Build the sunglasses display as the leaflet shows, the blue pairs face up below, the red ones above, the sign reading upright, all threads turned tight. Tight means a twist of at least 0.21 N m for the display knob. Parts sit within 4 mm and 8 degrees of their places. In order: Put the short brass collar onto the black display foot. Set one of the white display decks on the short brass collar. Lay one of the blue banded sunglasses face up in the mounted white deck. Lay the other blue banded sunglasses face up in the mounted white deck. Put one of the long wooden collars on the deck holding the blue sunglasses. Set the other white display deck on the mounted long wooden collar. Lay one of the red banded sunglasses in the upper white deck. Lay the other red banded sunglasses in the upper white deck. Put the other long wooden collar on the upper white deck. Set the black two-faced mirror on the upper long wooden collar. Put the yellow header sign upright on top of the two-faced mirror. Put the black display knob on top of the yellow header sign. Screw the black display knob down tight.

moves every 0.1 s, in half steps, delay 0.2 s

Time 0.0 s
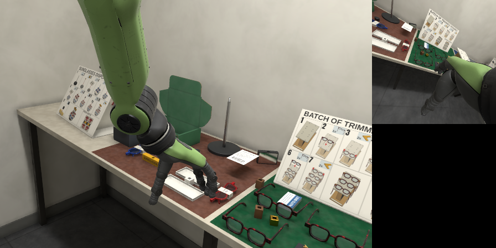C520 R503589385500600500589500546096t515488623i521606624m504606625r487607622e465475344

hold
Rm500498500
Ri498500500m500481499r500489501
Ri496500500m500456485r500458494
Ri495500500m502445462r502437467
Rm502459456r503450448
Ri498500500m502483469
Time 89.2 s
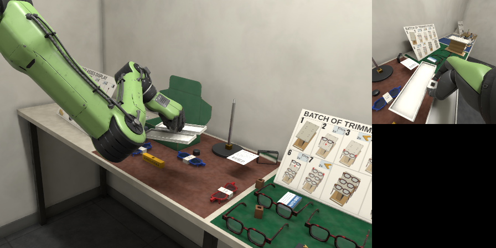C520 R497588483519590540592498460011t515529624i515565625m506545563r490542556e468565402

R500458500e500456500
R501464498e499458497
R501472498e497466496
R498484499e499482497
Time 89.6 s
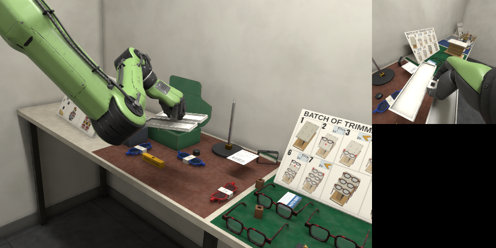C520 R497578483519590540592498460011t515529624i515565625m506545563r490542556e468555402

hold
hold
hold
hold
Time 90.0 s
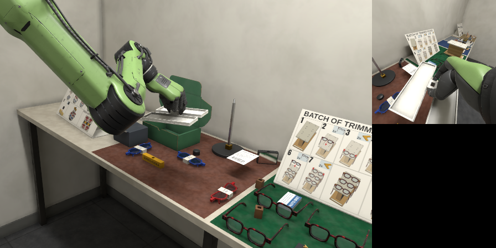C520 R497575483519590540592499460011t515529624i515565625m506545563r490542556e468550401

hold
B502500501
B511500507
B525500518
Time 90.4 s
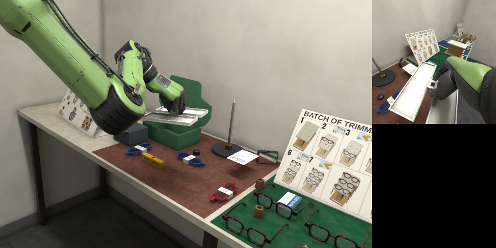C520 R497575483519590540592499460011t515529624i515565625m506545563r490542556e468550401

B539501533
R501502514 B549503545
B556503548
B557504546
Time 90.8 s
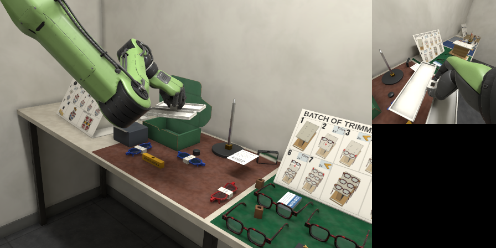C520 R496574500517589542593499464011t515529624i515565625m506545563r490542556e470550414

R497498498 B553504543
Rt501518495i503481494r500501500 B544503536
B533503524
B518502514
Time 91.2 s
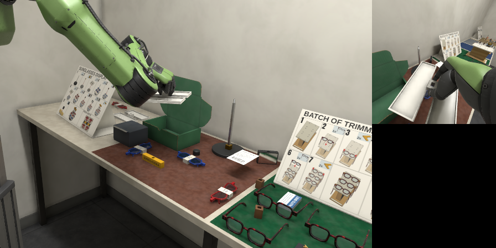C520 R484575545511590543597499478011t515529624i515565625m506545563r490543556e470550459

R499496492 B508502500
B510502484
B522501469
R502500504 B535500455
